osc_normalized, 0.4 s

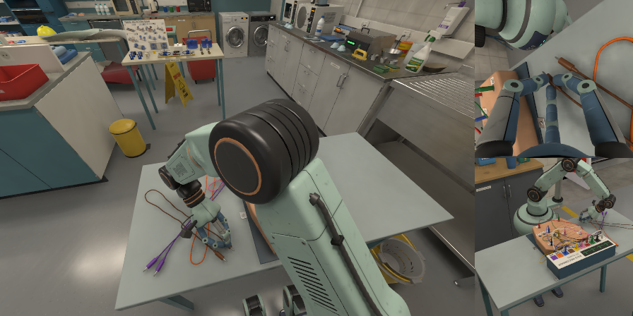R 254 187 26, -59 -39 -71, 58 40 -71, 10, tips 0 -18 147, 11 1 145, -11 1 146. Base. Head -13 46. Camera 56 192 587, 68 -16 -72, -22 -97 0

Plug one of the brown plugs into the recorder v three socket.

[0.003, -0.004, 0.068, 0.005, -0.008, 0.000, 1.00, 0.000, 0.000, 0.000, 0.000, 0.000, 0.000, 0.000, 0.000, 0.000, 0.000, 0.000, 0.000, 0.000, 0.000]
